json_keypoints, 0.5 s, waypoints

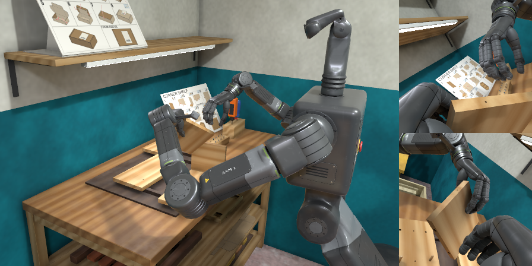R 444 -181 261, 1 32 -95, 49 82 28, 35, tips 15 21 124, 21 72 125, 4 72 125, -12 72 122, -27 74 109. L 508 -24 256, 3 -54 -84, -39 77 -51, 11, tips 16 -32 124, 21 -58 125, 4 -58 125, -12 -57 122, -28 -55 109. Base. Camera -106 1038 689, 43 -84 -34, -88 -47 3
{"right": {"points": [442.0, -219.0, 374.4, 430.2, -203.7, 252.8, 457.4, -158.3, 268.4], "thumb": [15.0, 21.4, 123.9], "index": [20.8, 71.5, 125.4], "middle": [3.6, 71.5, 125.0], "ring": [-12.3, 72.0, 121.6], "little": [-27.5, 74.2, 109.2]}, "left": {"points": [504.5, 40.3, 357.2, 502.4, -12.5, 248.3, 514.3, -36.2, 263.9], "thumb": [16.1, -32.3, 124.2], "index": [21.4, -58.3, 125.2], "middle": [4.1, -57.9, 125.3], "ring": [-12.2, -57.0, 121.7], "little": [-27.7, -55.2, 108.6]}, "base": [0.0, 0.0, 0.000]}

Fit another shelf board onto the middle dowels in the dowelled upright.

{"right": {"points": [412.2, -192.5, 352.4, 407.9, -207.2, 230.2, 424.4, -154.3, 235.9], "thumb": [15.1, 21.0, 123.9], "index": [20.8, 71.7, 125.4], "middle": [3.7, 71.6, 125.0], "ring": [-12.3, 72.2, 121.6], "little": [-27.0, 74.0, 109.2]}, "left": {"points": [428.7, -5.7, 348.9, 466.0, -25.6, 236.1, 469.6, -44.3, 242.4], "thumb": [17.4, -51.6, 117.6], "index": [20.6, -47.5, 121.2], "middle": [4.5, -52.7, 123.1], "ring": [-11.9, -54.3, 120.8], "little": [-27.6, -55.3, 108.5]}}
